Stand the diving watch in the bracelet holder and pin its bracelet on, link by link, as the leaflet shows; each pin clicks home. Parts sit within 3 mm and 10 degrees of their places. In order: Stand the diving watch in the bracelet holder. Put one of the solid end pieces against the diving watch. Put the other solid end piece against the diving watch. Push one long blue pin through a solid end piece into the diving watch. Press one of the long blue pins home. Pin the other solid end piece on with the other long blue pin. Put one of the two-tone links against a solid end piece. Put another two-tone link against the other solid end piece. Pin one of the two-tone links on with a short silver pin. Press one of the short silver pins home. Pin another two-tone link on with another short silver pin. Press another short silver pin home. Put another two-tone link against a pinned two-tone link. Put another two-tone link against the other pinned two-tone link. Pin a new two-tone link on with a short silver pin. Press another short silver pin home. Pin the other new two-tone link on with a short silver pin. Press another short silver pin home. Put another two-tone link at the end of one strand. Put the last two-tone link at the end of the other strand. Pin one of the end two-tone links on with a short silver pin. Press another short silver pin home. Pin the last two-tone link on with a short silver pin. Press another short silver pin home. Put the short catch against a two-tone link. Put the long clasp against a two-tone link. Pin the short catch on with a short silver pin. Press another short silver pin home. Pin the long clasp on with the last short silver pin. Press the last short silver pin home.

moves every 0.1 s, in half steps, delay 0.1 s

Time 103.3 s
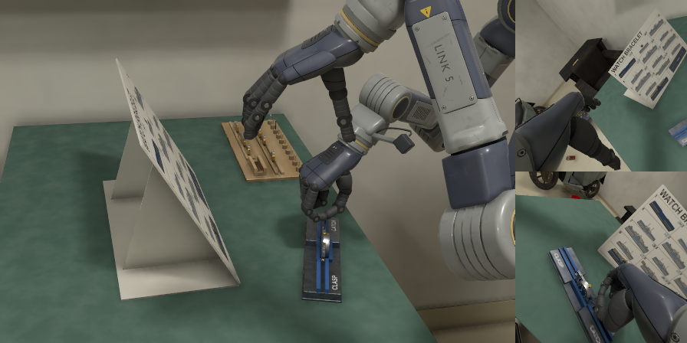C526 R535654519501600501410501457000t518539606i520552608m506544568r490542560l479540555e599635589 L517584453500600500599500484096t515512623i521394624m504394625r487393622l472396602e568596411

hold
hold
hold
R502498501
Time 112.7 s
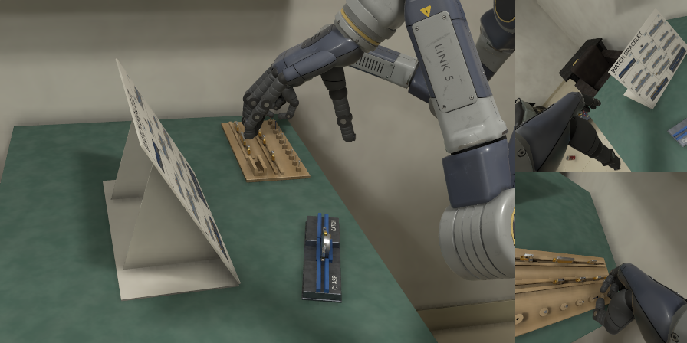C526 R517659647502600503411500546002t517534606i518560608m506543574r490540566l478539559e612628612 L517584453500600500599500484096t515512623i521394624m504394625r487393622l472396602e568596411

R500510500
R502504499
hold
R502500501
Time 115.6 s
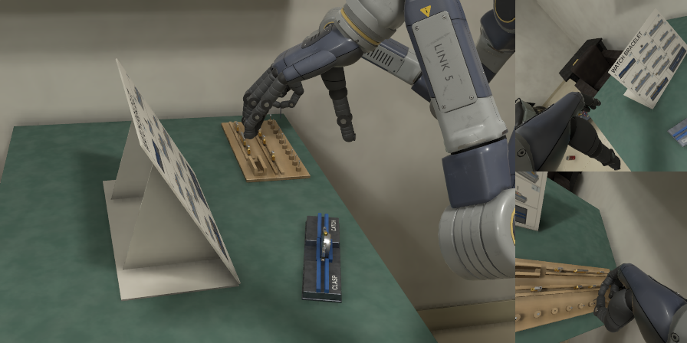C526 R519646630501600504407500536000t518539606i520552608m507543568r490541560l478540554e612629610 L517584453500600500599500484096t515512623i521394624m504394625r487393622l472396602e568596411

R514498392500480500500
R514498392498480499500t500505497i501494496m500500497r500501498l500501498
R514498392498480499500t501506497m500500497r500501498
R514498394500480500500
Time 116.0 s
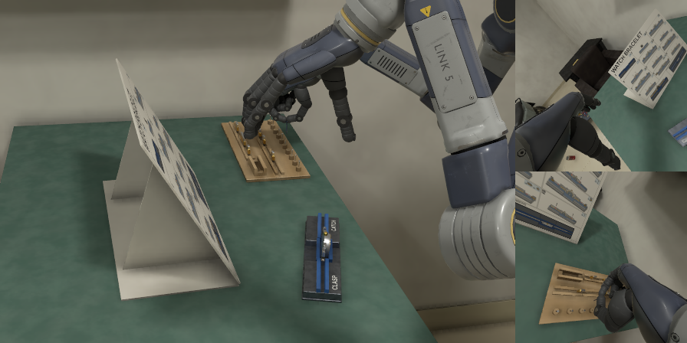C526 R522646603500600504402499519000t518539606i519552608m507544566r490542559l478541553e614634602 L517584453500600500599500484096t515512623i521394624m504394625r487393622l472396602e568596411

R514498392500480500500t501505498i501494497m500501498r500501498l500501498e494506484
R514498392498480499500i501495497
R514498394499480498500i501494497r499501498
R514498394500480500500t501506497i502494496m500500499
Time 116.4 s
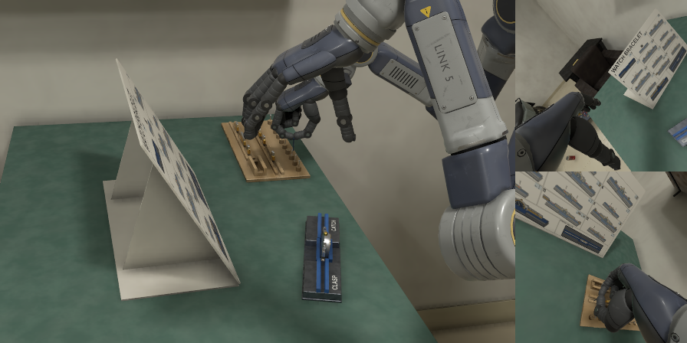C526 R524646582500600504400500506000t518539606i519552608m507545564r490543557l478542551e613636599 L517584453500600500599500484096t515512623i521394624m504394625r487393622l472396602e568596411

R514498394500480500500i501494496
R514498394500480500500t501505498i501495497e466494495
R512496393500480500500t500503498i500496497e460490496
R514496394498480499500t500504498i501495497e455488490
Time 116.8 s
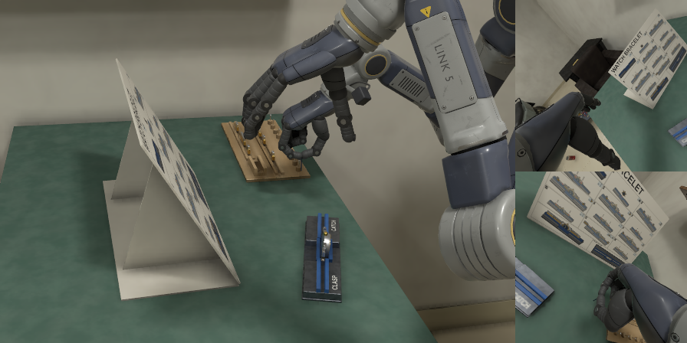C526 R527645559500600504400500491000t518540606i519552608m507545563r489543556l478542551e608636596 L517584453500600500599500484096t515512623i521394624m504394625r487393622l472396602e568596411

R514498394498480499500t500503498i500496497e452488485
R514498394498480499500t500502499i500497498m500500501r500499501l501499501e447486482
R514498394499480502500m500500502r500499502e444484477
R514498394499480502500t501503498i501496497
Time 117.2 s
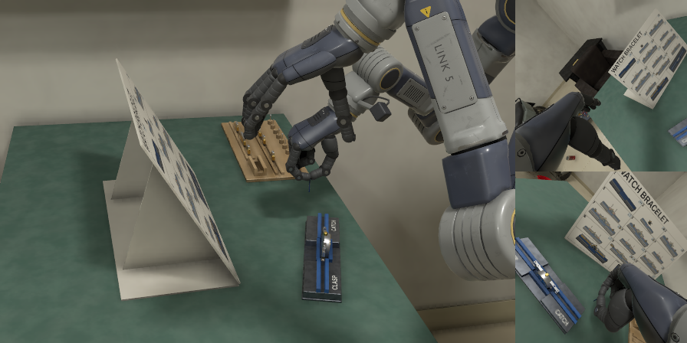C526 R529645535500600504403501476000t518539606i519552608m507545563r489543556l478542551e597633593 L517585453500600500599500484096t515512623i521394624m504394625r487393622l472396602e568596411

R513496396498480499500t501502499i501497498m500500502l501500501
R512496408498482499500
R512498424498484501500t500504498i500496497
R510498447498490501500i500495497m500500499r500500499
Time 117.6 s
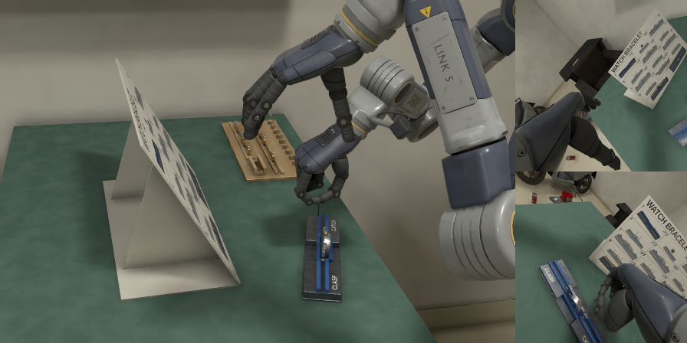C526 R532645510499600504408501461000t518539606i520552608m507545565r490542558l479541552e583628583 L517585453500600500599500484096t515512623i521394624m504394625r487393622l472396602e568596411

R506498469498494499500t500502499i500497498
R503498488i501497498m500499500
Rr500500501
Rm500500501
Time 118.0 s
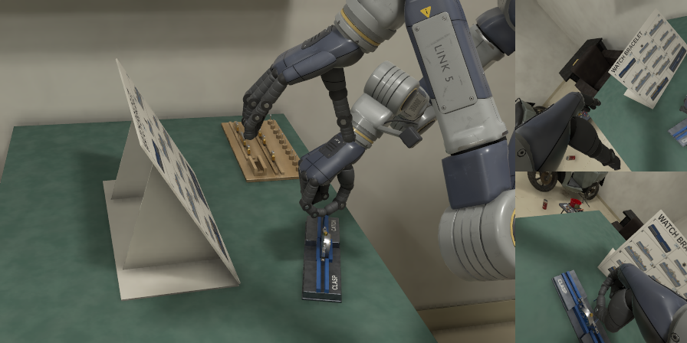C526 R533644504499600503410500457000t518539606i519552608m507544565r490542558l479541552e581627581 L517584453500600500599500484096t515512623i521394624m504394625r487393622l472396602e567596411

hold
hold
R502498501
R504504501
R504512501496500499500
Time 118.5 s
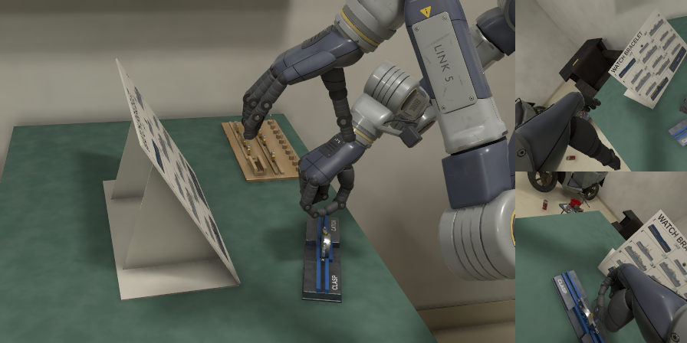C526 R533644504499600503410500457000t518539606i520552608m507544565r490542558l479541553e582627581 L517584453500600500599500484096t515512623i521394624m504394625r487393622l472396602e568596411

R506520502492500498500e518510511
R508526500490500497500
R508528500492500498500
R504522501
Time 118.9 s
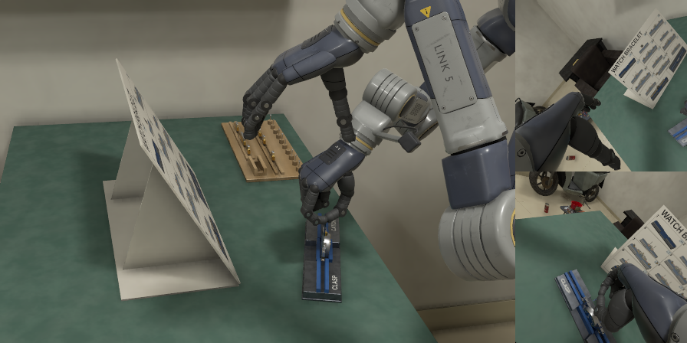C526 R533649504501600498410500457000t518539606i520552608m507544565r490542558l479541553e585629583 L517584453500600500599500484096t515512623i521394624m504394625r487393622l472396602e568596411

R502516501
R501512502
R501506502
R499502502
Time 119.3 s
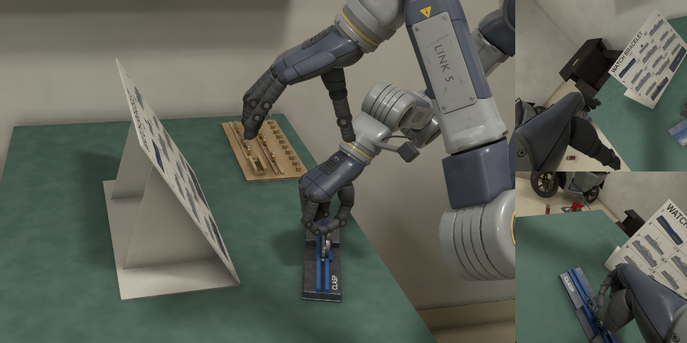C526 R534653504501600497410500457000t518539606i520552608m507544565r490542558l479541553e588631583 L517585453500600500599500484096t515512623i521394624m504394625r487393622l472396602e568596411

R498498501
R498498501
R499498502
hold
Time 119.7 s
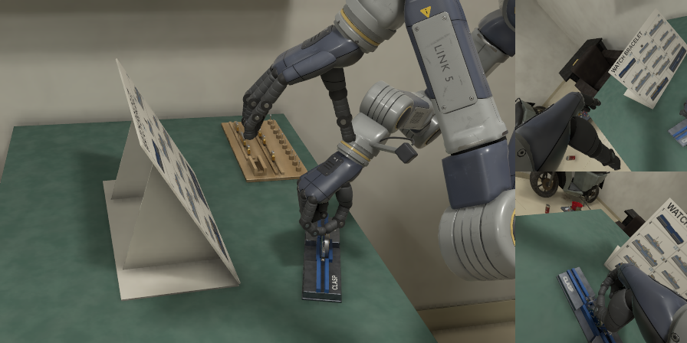C526 R533653504501600497410500457000t518539606i520552608m507544565r490542558l479541553e588631583 L517585453500600500599500484096t515512623i521394624m504394625r487393622l472396602e568596411

R501500502
R502502501
R504504501
R504506501
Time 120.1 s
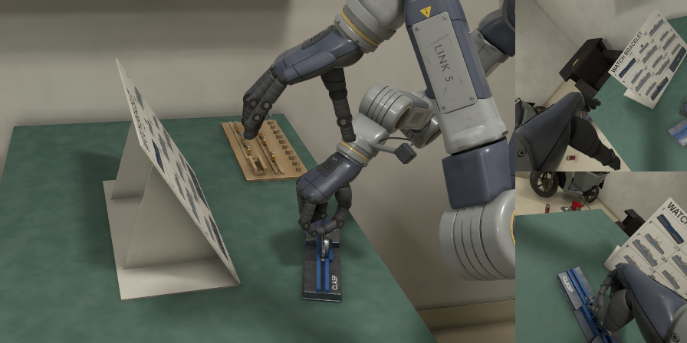C526 R533653504501600497410500457000t518539606i520552608m507544565r490542558l479541553e588631583 L517584453500600500599500484096t515512623i521394624m504394625r487393622l472396602e568596411

hold
hold
hold
hold
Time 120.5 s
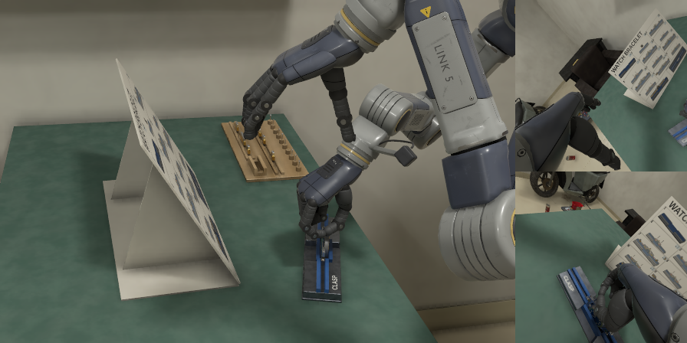C526 R533654504501600497410500457000t518539606i520552608m507544565r490542558l479541553e589631583 L517584453500600500599500484096t515512623i521394624m504394625r487393622l472396602e568596411

hold
R503498503
hold
R503500503
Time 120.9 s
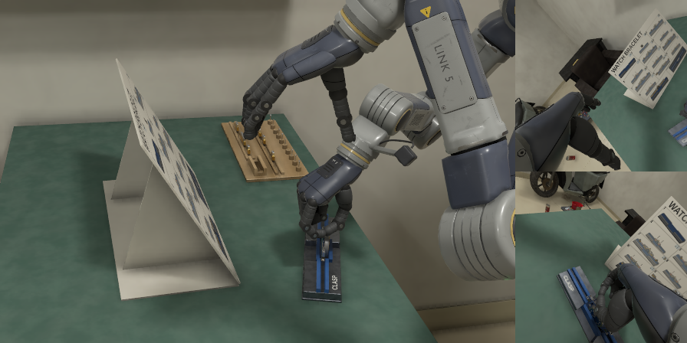C526 R533654504501600497410500457000t518539606i520552608m507544565r490542558l479541553e589631583 L517585453500600500599500484096t515512623i521394624m504394625r487393622l472396602e568596411

hold
hold
hold
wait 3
R501504502
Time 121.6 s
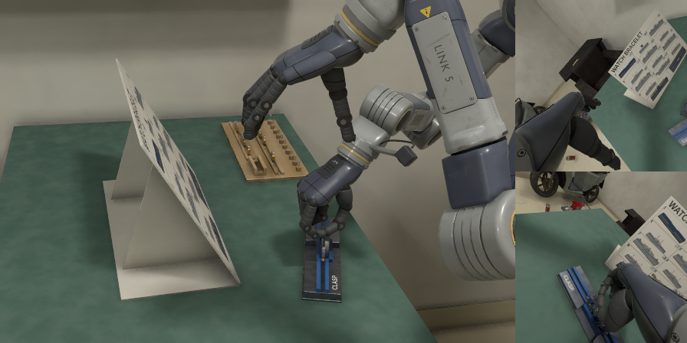C526 R533654504501600497410500457000t518539606i520552608m507544565r490542558l479541553e589631583 L517585453500600500599500484096t515512623i521394624m504394625r487393622l472396602e568596411

R501512502
R501518502
R503520503i500496498l500499501
R503522503t501503499i501495497r500500499l500499500
